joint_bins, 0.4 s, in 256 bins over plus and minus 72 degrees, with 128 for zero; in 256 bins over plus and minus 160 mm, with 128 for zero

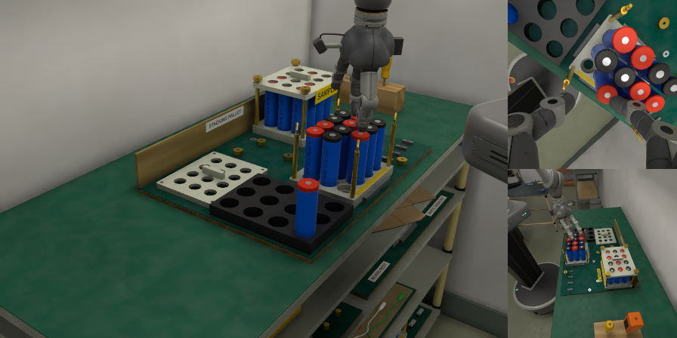R joints -66 24 -52 131 19 41 9, 439 120 201, 4 -2 -100, 88 -47 4, 44, tips 0 -35 175, 30 124 157, 0 33 178, -30 122 160. Torso joints 838. Base. Camera -393 843 623, 77 -45 -45, -50 -87 2

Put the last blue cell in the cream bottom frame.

100 130 123 129 130 130 164 74 128 128 128 128 129 127 128 128 128 128 129 127 128 128 128 128
